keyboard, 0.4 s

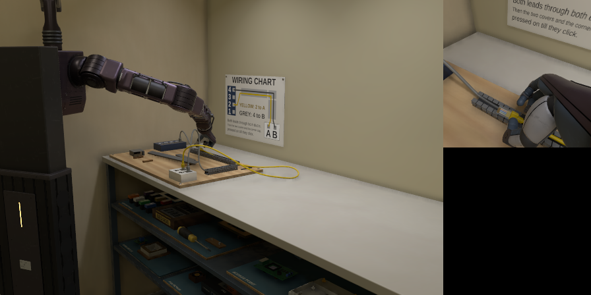R -93 391 1940, -45 85 27, 74 18 65, 12, tips 14 22 91, 14 57 92, 5 36 62, -8 33 55, -18 33 50. Base. Camera 1287, 0 20 98, 100 0 0

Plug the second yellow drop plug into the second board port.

> a1 f1 w4 i14 q1 l8
